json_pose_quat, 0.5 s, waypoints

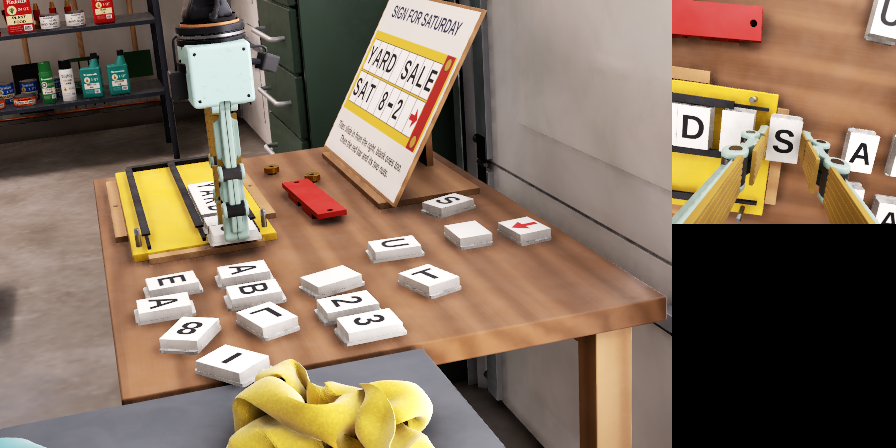R 751 5 49, -1 0 -100, 0 -100 0, 43. Camera 587 -1341 456, 21 93 -30, 96 -25 -9
{"arm": {"position": [0.751, 0.005, 0.049], "rotation": [0.001, 1.000, 0.002, -0.003], "gripper": 0.043}}

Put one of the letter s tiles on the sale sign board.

{"arm": {"position": [0.751, 0.015, 0.044], "rotation": [0.001, 1.000, -0.002, -0.002], "gripper": 0.034}}
